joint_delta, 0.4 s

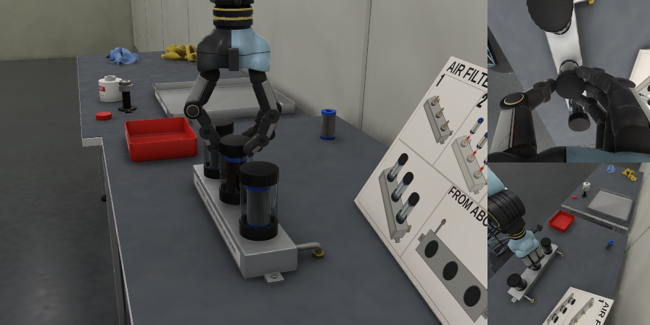R joints 12 30 15 106 -11 46 12, 697 1 149, 0 -1 -100, 100 -4 0, 49, tips 0 -34 175, 30 22 176, 0 38 179, -30 23 177. Torso joints 513. Camera 655 -829 425, 6 93 -36, 100 -7 0

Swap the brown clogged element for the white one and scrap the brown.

R583517606496428512103485t500524492i500495498m500479496r500493498
